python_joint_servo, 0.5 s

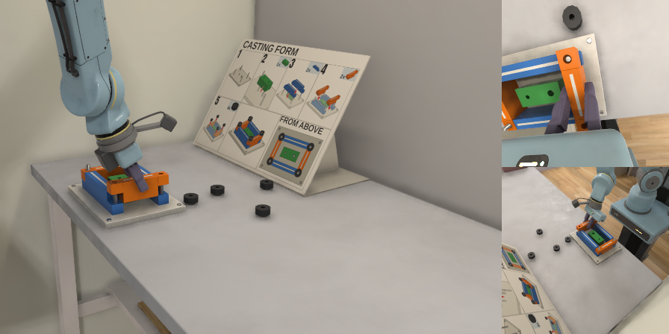R joints 39 31 43 143 67 -26 120, 449 -19 62, 40 0 -92, -1 -100 0, 20. Torso joints 500. Camera 87 -837 390, 57 76 -31, 81 -59 4
arm.servo_j([0.675, 0.544, 0.751, 2.488, 1.163, -0.448, 2.098])
arm.gripper.move(0.020)
torso.move(0.500)

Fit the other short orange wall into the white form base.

arm.servo_j([0.674, 0.561, 0.756, 2.492, 1.152, -0.470, 2.121])
arm.gripper.move(0.000)
